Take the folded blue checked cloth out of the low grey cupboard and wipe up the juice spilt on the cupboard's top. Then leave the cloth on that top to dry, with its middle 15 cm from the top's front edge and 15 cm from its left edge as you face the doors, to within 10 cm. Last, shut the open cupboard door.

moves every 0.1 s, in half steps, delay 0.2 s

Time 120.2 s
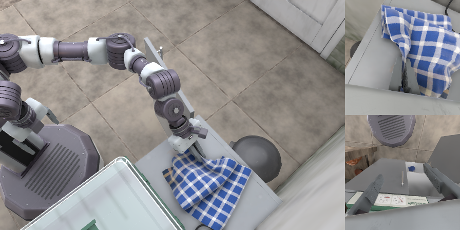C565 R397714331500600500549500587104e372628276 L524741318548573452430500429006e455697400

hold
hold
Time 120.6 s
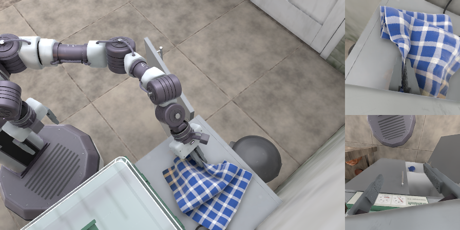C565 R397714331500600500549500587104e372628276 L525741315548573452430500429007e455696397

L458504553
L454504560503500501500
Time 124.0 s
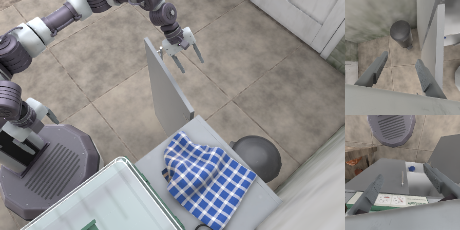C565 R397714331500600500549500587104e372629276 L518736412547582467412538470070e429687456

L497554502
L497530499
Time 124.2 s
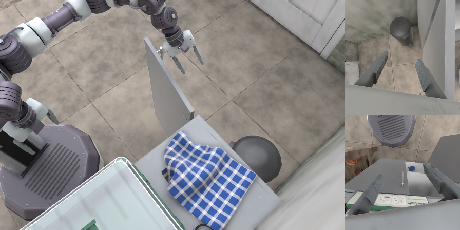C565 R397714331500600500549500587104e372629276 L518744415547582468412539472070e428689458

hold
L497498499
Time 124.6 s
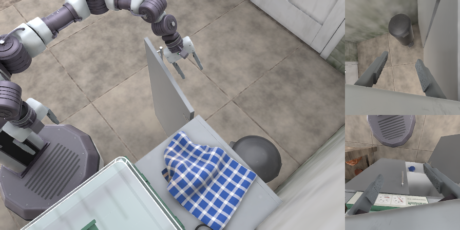C565 R397714331500600500549500587104e372629276 L518751415547582468412540473070e427691459

hold
hold
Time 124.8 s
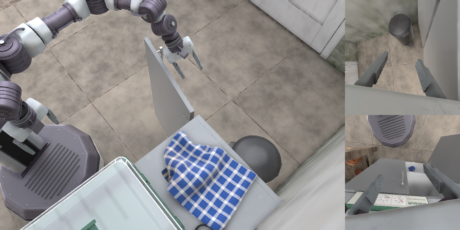C565 R397714331500600500549500587104e372629276 L518751415547582468412540473070e427691459

L496494498
hold
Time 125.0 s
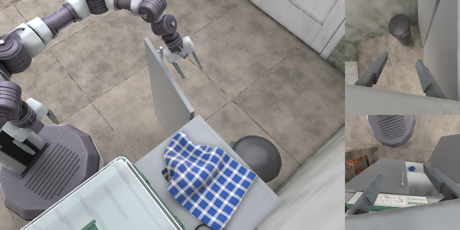C565 R397714331500600500549500587104e372629276 L518751415547582468412540473070e427691459

L496494498
hold
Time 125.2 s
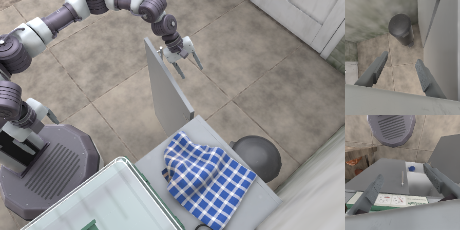C565 R397714331500600500549500587104e372629276 L518751415547582468412540473070e427691459

hold
hold
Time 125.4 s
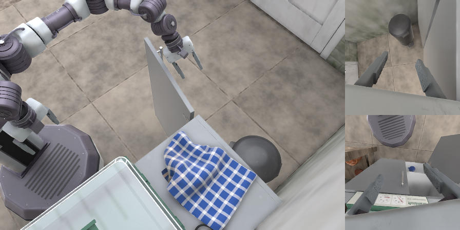C565 R397714331500600500549500587104e372629276 L518751415547582468412540473070e427691459

L480498492
L461498485499502503500
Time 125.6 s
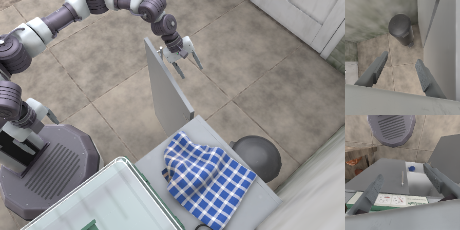C565 R397714331500600500549500587104e372629276 L518751415547582468412540473070e427691459

L447496483498502504500
L444496482498504504500
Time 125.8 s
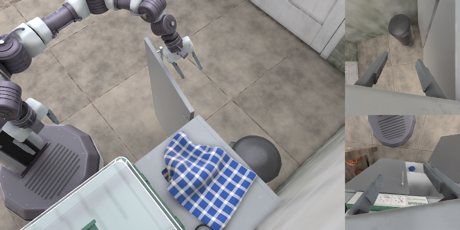C565 R398714331500600500549500587104e372629276 L517751415547582468412540473070e426691460

L440498480497506507500
L435498479498508508500
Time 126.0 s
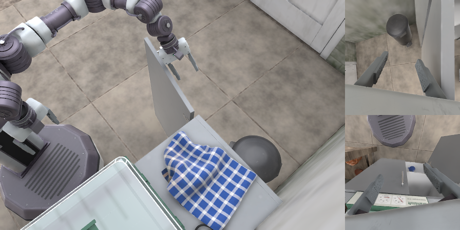C565 R397714331500600500549500587104e372629276 L512751413546583467412539473070e424691462

L438496480497506507500
L441498477497508507500
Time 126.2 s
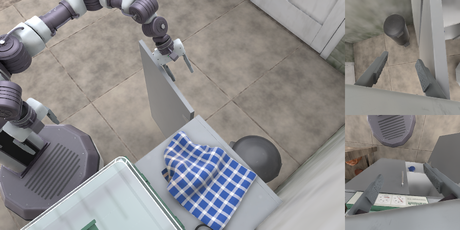C565 R397714331500600500549500587104e372629276 L507751411544583466411537475070e422691464

L440500476498508508500
L440498473497508509500
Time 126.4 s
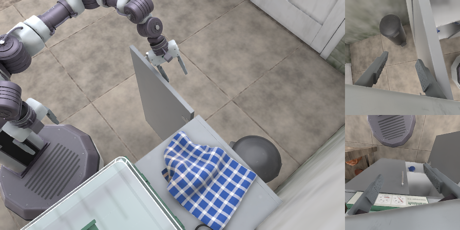C565 R397714331500600500549500587104e372629276 L501751409541584464409535476070e419690465

L441498467497508509500
L442498464497510509500
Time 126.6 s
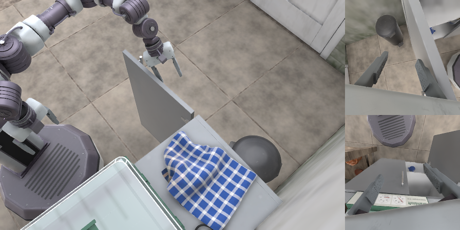C565 R397714331500600500549500587104e372629276 L495751407538585463408532478070e417690467

L443498459497510509500
L445498455497510509500
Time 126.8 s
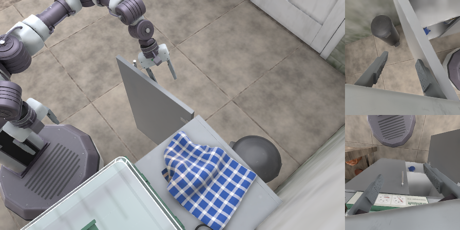C565 R397714331500600500549500587104e372629276 L490751404535585461406529480070e416690468

L449498450496510508500
L452498448496508508500
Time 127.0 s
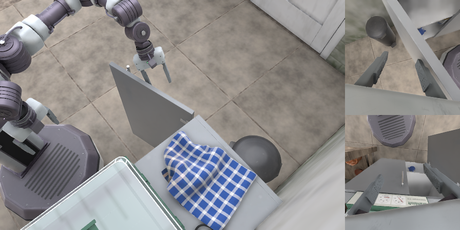C565 R397714331500600500549500587104e372629276 L484751400531586459405526483070e416690468

L456498445496508508500
L458496442496508508500
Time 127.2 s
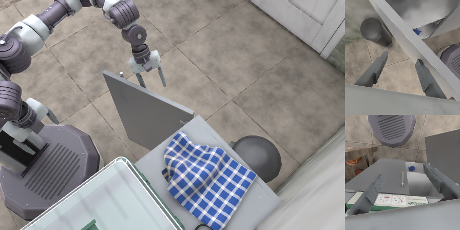C565 R397714331500600500549500587104e372629276 L479751395527586457404523486070e417690467

L461498439496510508500e524498481
L464498437496508508500e529498478
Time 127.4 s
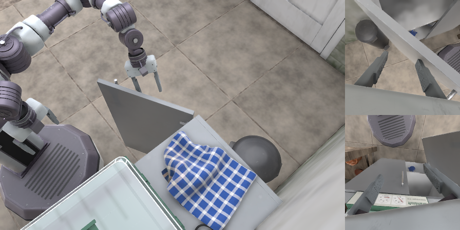C565 R397714331500600500549500587104e372629276 L475751390524586455403520488070e418690466

L471498435496508508500e532498473
L473498436496508508500e535500469
